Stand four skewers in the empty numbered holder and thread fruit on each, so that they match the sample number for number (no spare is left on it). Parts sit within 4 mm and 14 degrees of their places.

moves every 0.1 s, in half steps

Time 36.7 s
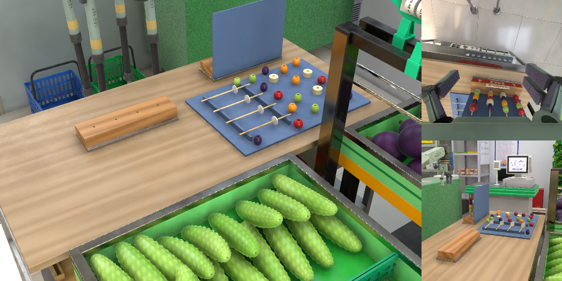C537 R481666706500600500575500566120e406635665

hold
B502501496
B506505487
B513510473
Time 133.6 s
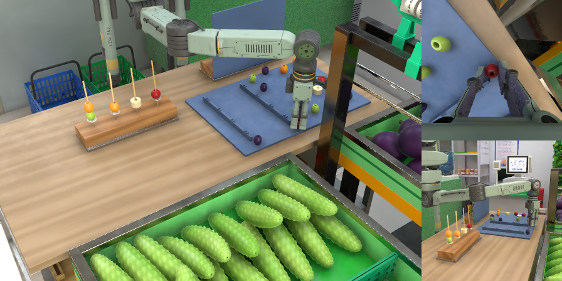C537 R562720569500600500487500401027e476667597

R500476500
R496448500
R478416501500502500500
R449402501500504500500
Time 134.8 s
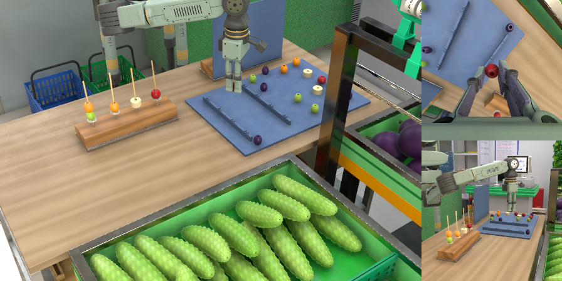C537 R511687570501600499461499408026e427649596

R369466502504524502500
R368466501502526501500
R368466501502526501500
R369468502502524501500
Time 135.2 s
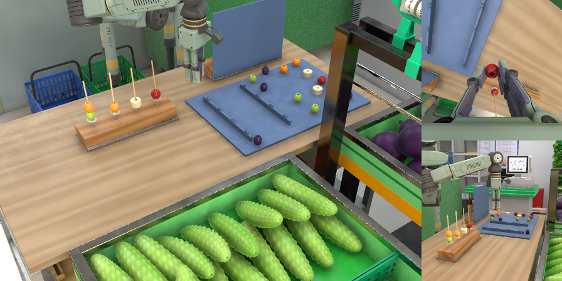C537 R483680571501600499445500416026e404647605

R370470500502524501500
R366470500502524501500e415504556
R367472503502522501500e422506559
R365476502501520503500e424484579
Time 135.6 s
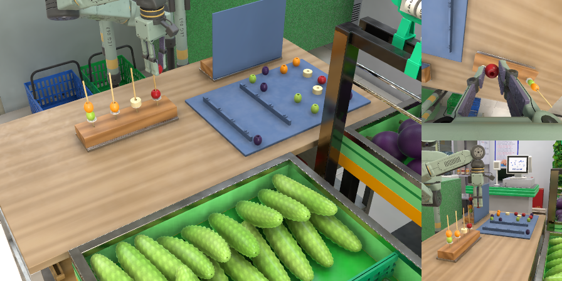C537 R456673572501600499432500426027e385647617

R365480502501516503500e434480582
R369482502502512501500e441496570
R397490499
R426496499e473498540
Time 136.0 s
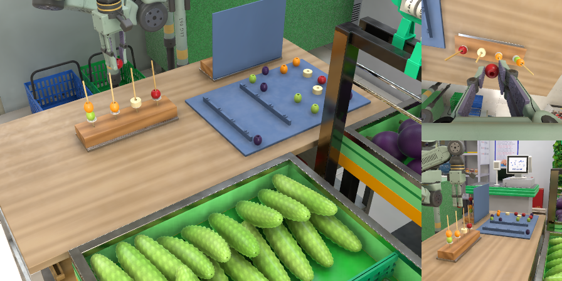C537 R429670572501600500426501433027e373646632

R456498500e487484534
R480498500e496482522
R494500499e499490511
hold
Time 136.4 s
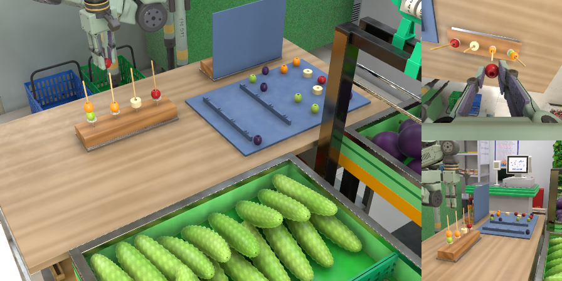C537 R423669572500600500426500432027e371643637

hold
hold
hold
R507502494
R512504488
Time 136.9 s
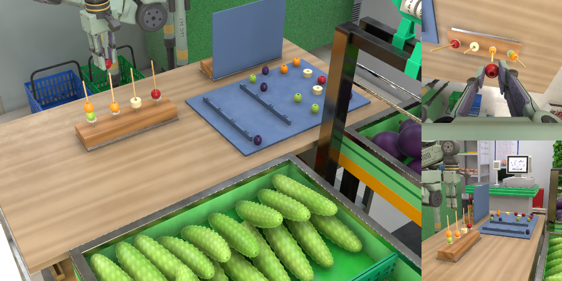C537 R424670571500600500426500433027e372643637

R512508488
R509512491
R503522495
R501534498
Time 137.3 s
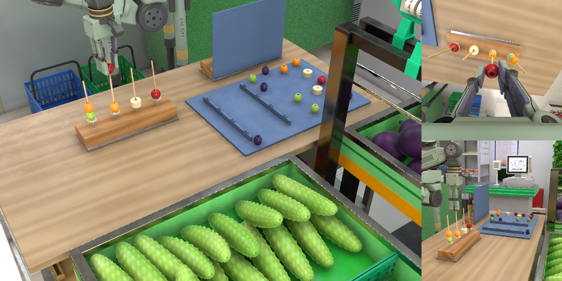C537 R426673570500600500426500433027e372644635

R500550500
R500558500
R499564497
R501566498
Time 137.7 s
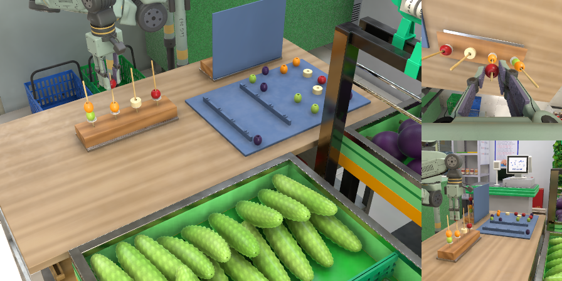C537 R426686569500600500426500433027e369650635

R501566498
R500562500
R498540499
R500518500500500500515
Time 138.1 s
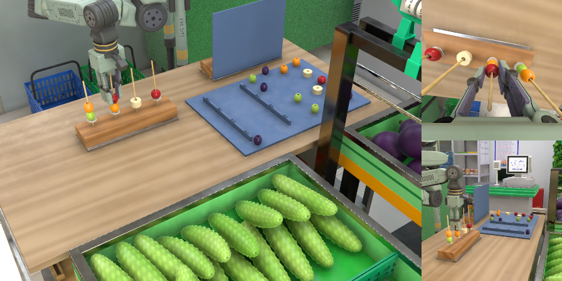C537 R426697569500600500426500433027e367655635

R500506500
hold
hold
hold
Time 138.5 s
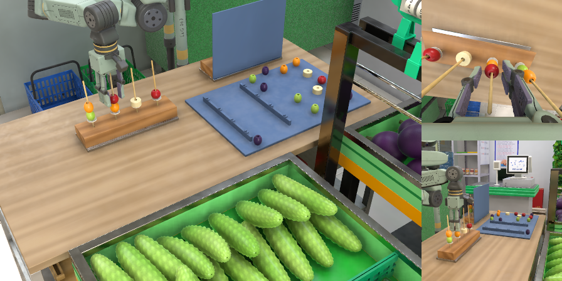C537 R426697569500600500426500433042e367656635

hold
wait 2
R500474500
R500442500
R502406501
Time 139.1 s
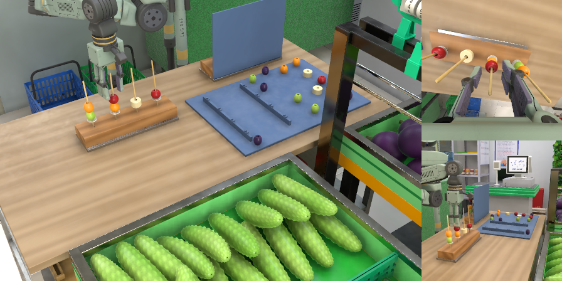C537 R426689569500600500426500433042e368653635

R507382503500500500495
R533384515
R564400529
R594440543e541460477
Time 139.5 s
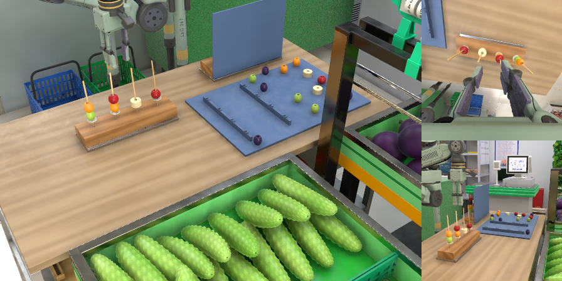C537 R435666573500600500426500433037e375641634

R612484549e535490461
R614518553e535500457
R620536555e538496460
R620544555
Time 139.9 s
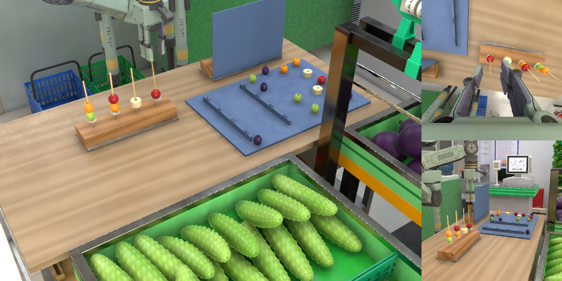C537 R460670584499600500426500433037e383638626

R620550555e552502449
R620554555e561516435
R616556553e570528429
R616556553e581530429
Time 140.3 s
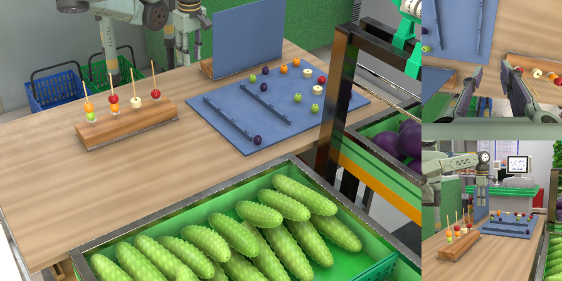C537 R482680594499600500426499433037e396640613

R614556553e589520440
R614558553e600528440
R616558553499500497500e607526448
R616560553e612518461
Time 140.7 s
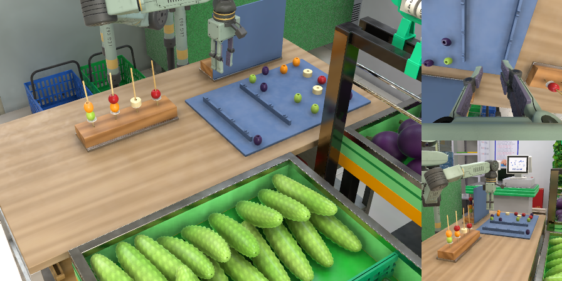C537 R509693607499600500426499433037e417645600

R616560553e619534462
R614560553e622542468
R611560551e618530484
R589548541e594516497
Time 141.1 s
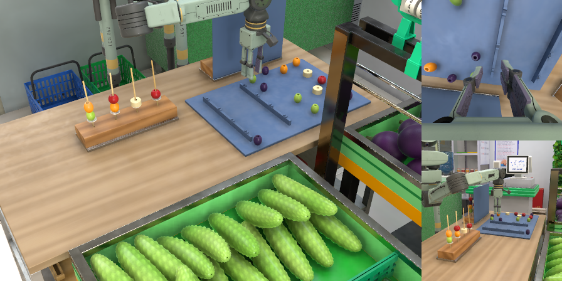C537 R532705617499600500426499433037e443650594

R569536532e572512502
R540522518e541510501
R519512507
hold
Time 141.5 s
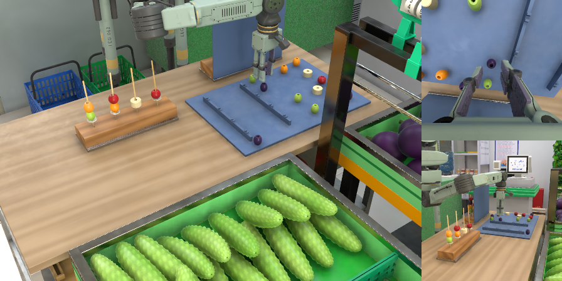C537 R540709621500600500426500433037e453652595

hold
R500500500
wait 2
Re498490504
Re497468512
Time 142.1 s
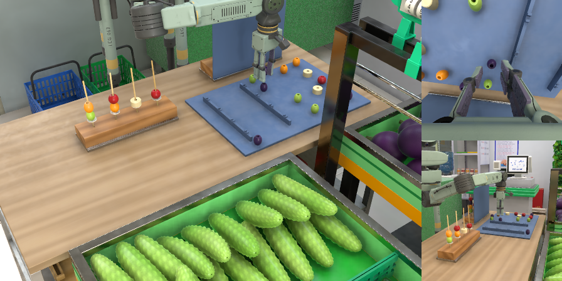C537 R540709621500600500426500433037e453652595

Re494454517
Re495462515
hold
hold
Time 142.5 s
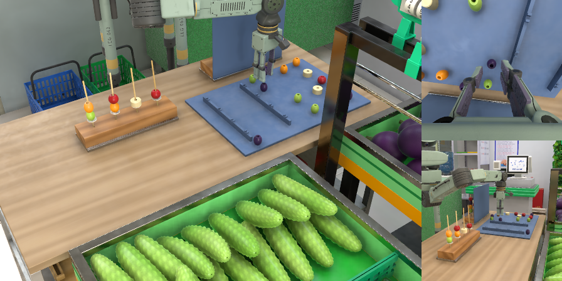C537 R540709621500600500426500433037e452645598

hold
R499518502e502524490
R499536502e506544483
R499542502e505540485
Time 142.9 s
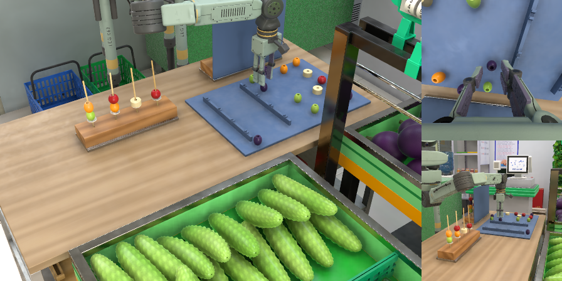C537 R540714621500600500426500433037e453649596

R500538500
R500526500
R500520500500500500483
R500510500
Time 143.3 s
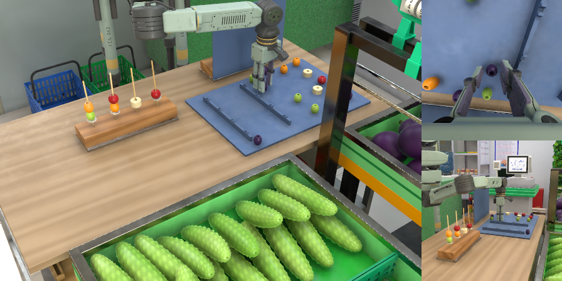C537 R540719621500600500426500433033e453653594

R500508500
hold
hold
hold
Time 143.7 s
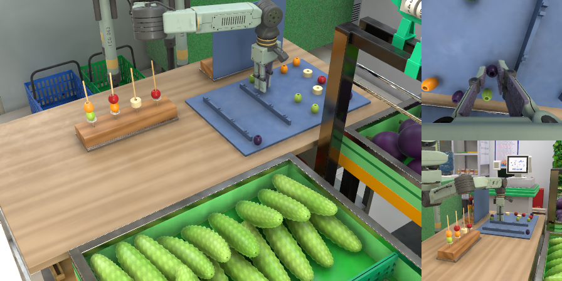C537 R540720621500600500426500433022e453653594

R500476500
R496448500e496498500
R477414492e478498499
R455398479e455482501
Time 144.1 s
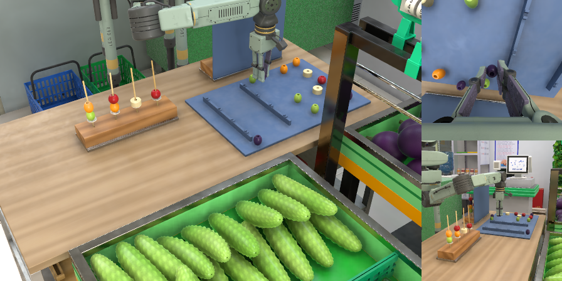C537 R537707620500600500426500433021e451653594

R426406466e423472504
R401424457e398480506
R387442453
R385446449
